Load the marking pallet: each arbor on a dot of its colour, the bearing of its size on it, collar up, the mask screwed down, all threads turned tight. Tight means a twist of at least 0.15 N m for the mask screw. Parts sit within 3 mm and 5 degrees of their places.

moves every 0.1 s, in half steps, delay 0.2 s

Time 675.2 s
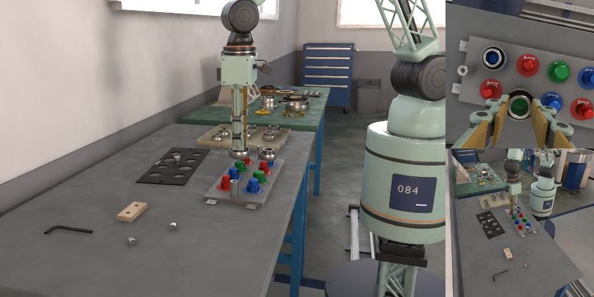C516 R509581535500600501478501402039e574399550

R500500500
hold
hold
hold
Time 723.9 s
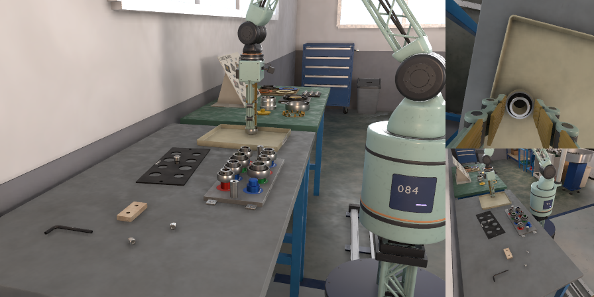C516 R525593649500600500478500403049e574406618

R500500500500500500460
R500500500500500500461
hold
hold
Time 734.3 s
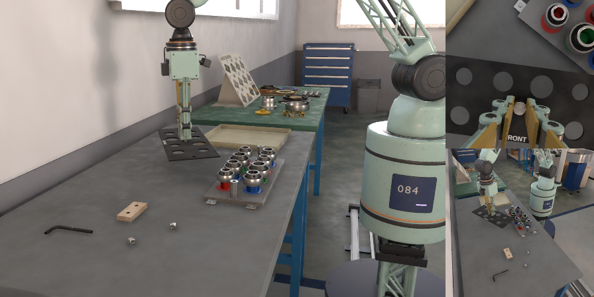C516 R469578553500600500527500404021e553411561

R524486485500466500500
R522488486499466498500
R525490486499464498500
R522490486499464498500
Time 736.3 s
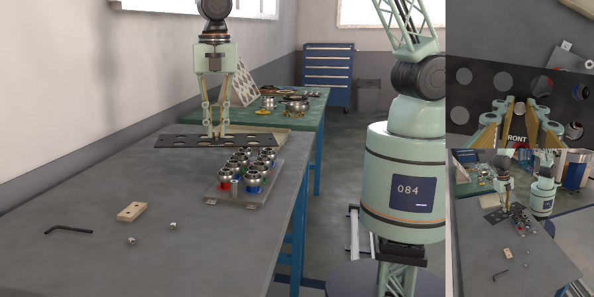C516 R493573537500600500600500505021e570401553

R522500486499466498500
R524502485500464500500
R525502486500464500500
R524502485500464500500
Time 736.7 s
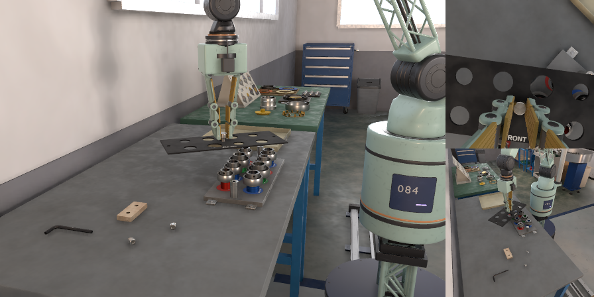C516 R498574534500600500595500532021e573400552

R522500486499464498500
R522502486499464498500
R524502488499464498500
R524504485500464500500
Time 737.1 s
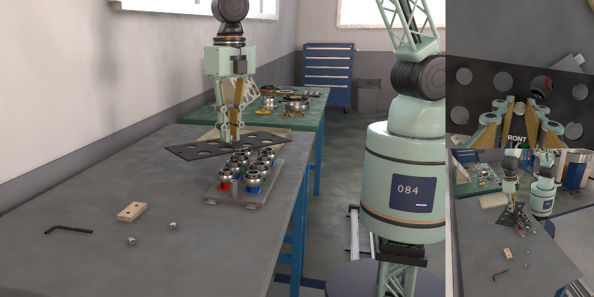C516 R503575531500600500583500556021e575399550

R524504485500464500500
R525506486502464499500
R524506488500466497500
R522508486499464498500
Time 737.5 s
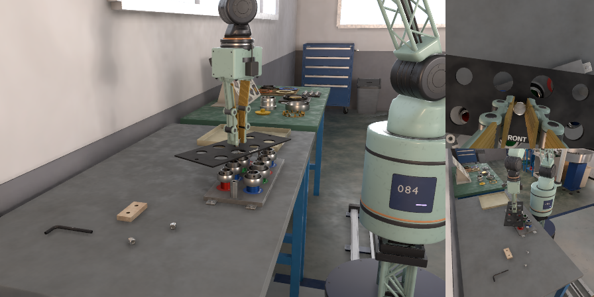C516 R508576528500600500564500577021e577398548

R522508486499466498500
R522510486499468498500
R518510490500476500500
R512508492500482500500
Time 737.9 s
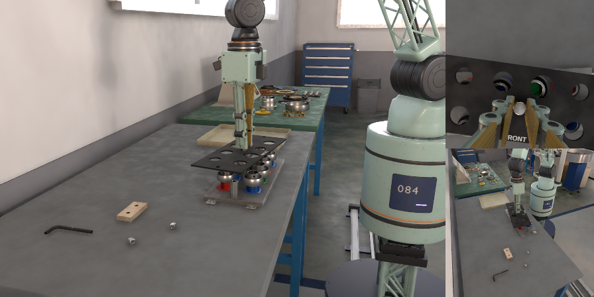C516 R513578526500600500542500591021e578398547

R506504498
hold
R500498500499500498500
R500496500
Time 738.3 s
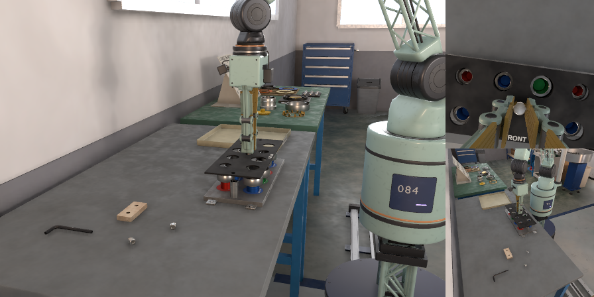C516 R515580524500600500529500596021e578398545

hold
hold
R500500500501498502500
R500504500
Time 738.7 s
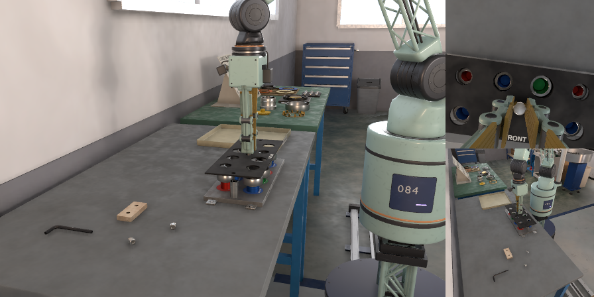C516 R515580524501600500529500596021e577398545

R500506500
R500506500
R500504500
R500504500
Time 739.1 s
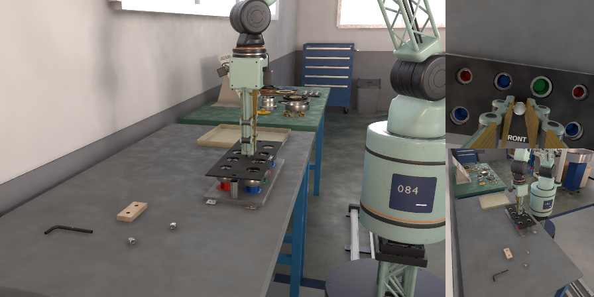C516 R515582524500600500528500596021e577399545

R500506500
R500506500
R500504500
R500502500
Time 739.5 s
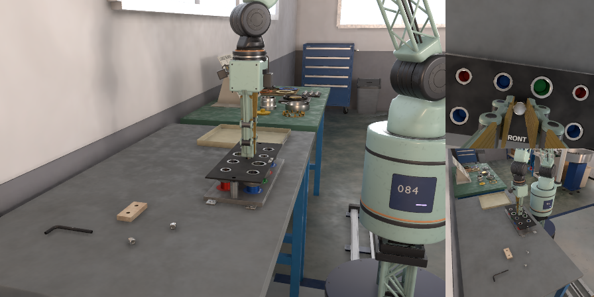C516 R515584524500600500528500596021e576399544

R500502500
hold
hold
hold
R500500500500498500510
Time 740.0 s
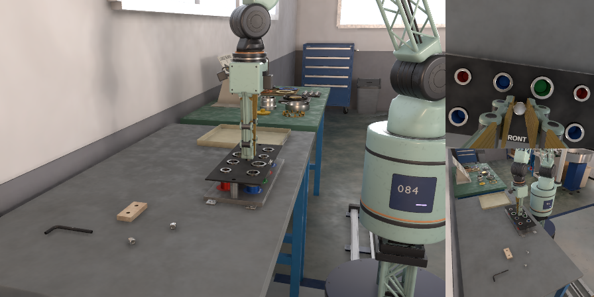C516 R515584524500600500528500596021e575400544

hold
hold
hold
R500498500
R500480500500502500500
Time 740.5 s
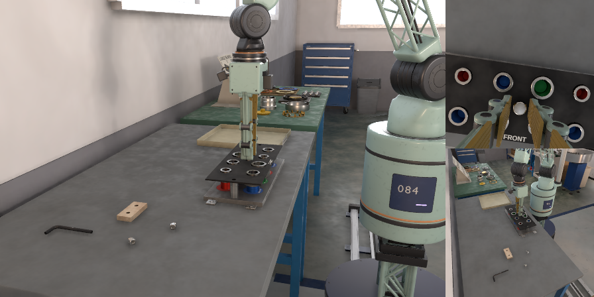C516 R515584524500600500527500596031e575400544

R497460497500508500500
R490458482500528500500
R483472467500550500500
R475490456500568500500
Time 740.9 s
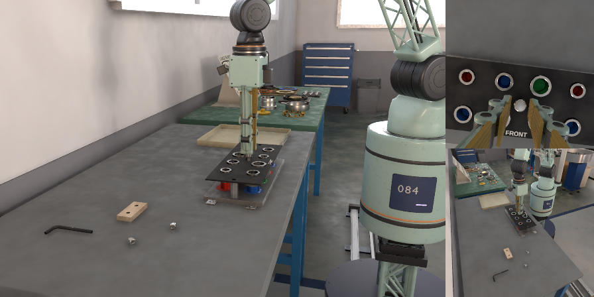C516 R514578523500600500535500593031e579397545

R472498453500574500500
R471506451498576501500
R474506451498578501500
R474506451500578503500
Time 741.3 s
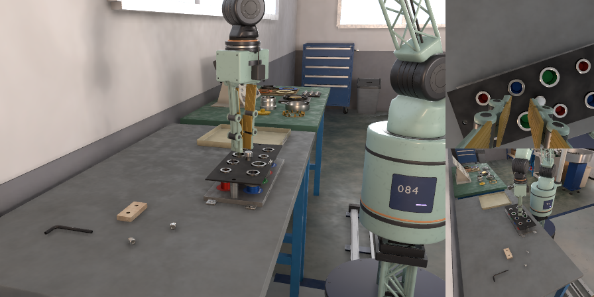C516 R510577515500600501572499569031e578399541

R472508453500578503500
R471508451498578501500
R472508453497578503500
R472510453498578504500
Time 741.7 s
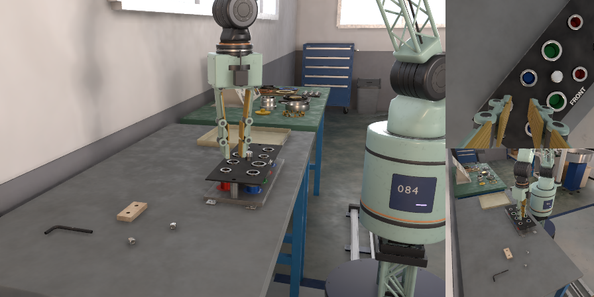C516 R504578504500600502598500519031e574402535

R474508451500576503500
R474512451498578501500
R472512453498576501500
R472510453498578504500
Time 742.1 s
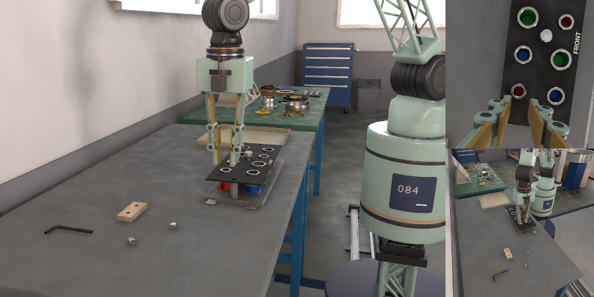C516 R498580495500600503593501464031e569407529

R472510453500578503500
R475510453500578503500
R472512453500576503500
R472512453500576506500
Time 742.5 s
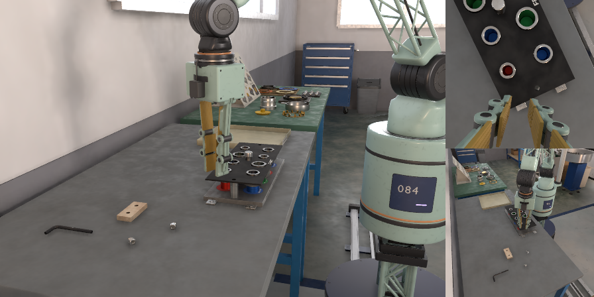C516 R492582485500600503559503420031e564412522

R474512454500576506500
R475510453501578504500
R472512453500578503500
R472514453501578504500
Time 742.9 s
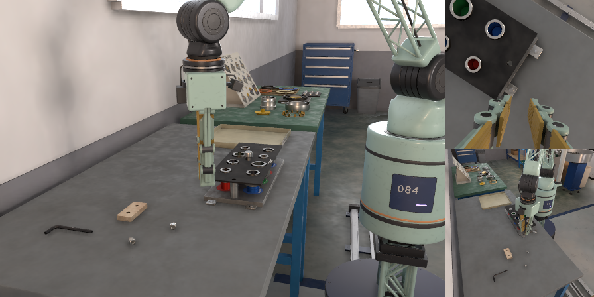C516 R487585475500600505508505400031e560418516

R474512454500578506500
R475512453500576506500
R474512454501576507500
R474514454502578506500
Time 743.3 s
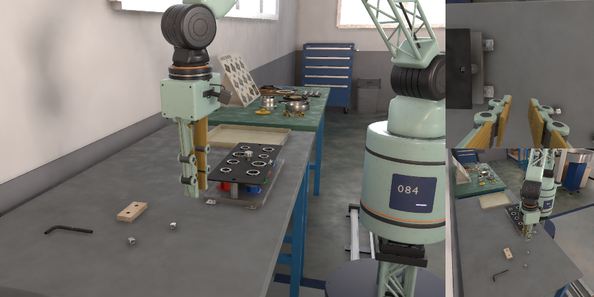C516 R481587465501600506453506412031e556424509

R472514453501580507500
R472516453501580507500
R474518451501578507500
R474520454501574507500
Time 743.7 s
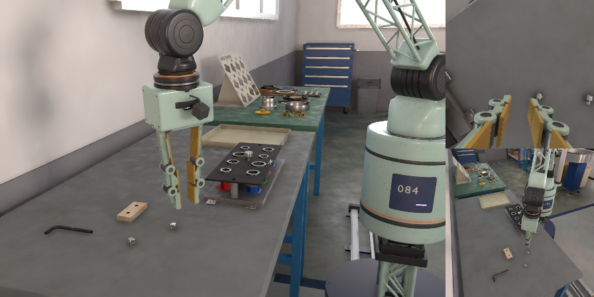C516 R476590455501600508412505452031e552432502

R478524466501558507500
R486524478500540506500
R492520488498520504500
hold
